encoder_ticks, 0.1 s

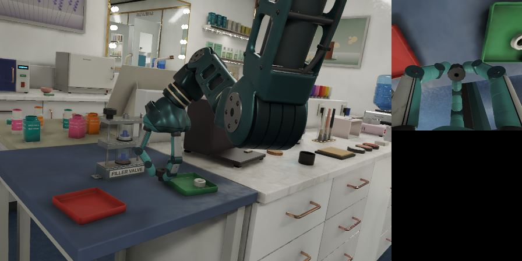R joints 57 10 101 39 -97 113, 336 -271 945, 0 0 -100, -94 -34 0, 24, tips 0 -21 151, 18 10 151, -18 10 151. Torso joints 814. Camera 104 344 1160, 26 -95 -18, -95 -28 11
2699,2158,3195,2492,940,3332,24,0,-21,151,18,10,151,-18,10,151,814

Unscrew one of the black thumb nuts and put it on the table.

2706,2125,3172,2495,971,3284,9,0,4,138,-12,-7,130,11,-7,131,814
